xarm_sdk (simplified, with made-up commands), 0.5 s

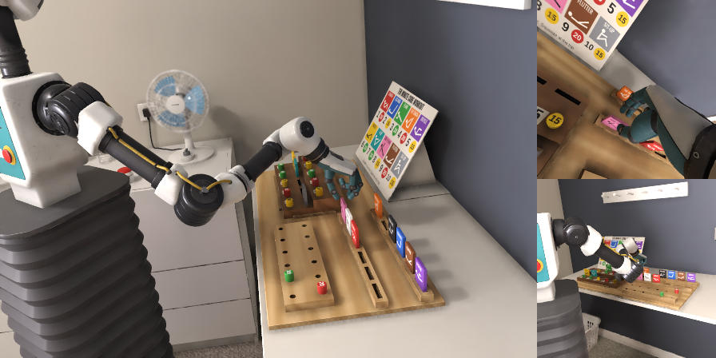R 468 -580 1003, 1 0 -100, 64 -77 1, 20, tips 15 29 124, 24 64 125, 6 65 126, -10 40 66, -21 39 59. Base. Camera -555 -1158 1574, 71 58 -39, 58 -80 -12
arm.set_servo_cartesian([467.6, -580.2, 1003.0, 179.6, -0.1, 39.7])
arm.set_gripper_position(179)
arm.move_thumb(15.0, 29.3, 124.4)
arm.move_index(24.1, 64.5, 125.4)
arm.move_middle(6.5, 64.6, 125.5)
arm.move_ring(-10.2, 40.3, 66.1)
arm.move_little(-21.2, 39.3, 59.3)
base.move(0.0, 0.0, 0.0)

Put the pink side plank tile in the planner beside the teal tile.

arm.set_servo_cartesian([467.8, -580.2, 976.8, 180.1, 0.0, 39.5])
arm.set_gripper_position(0)
arm.move_thumb(15.1, 38.9, 124.5)
arm.move_index(24.2, 55.0, 125.5)
arm.move_middle(6.5, 52.9, 125.6)
arm.move_ring(-10.3, 40.3, 65.9)
arm.move_little(-21.5, 39.4, 58.5)
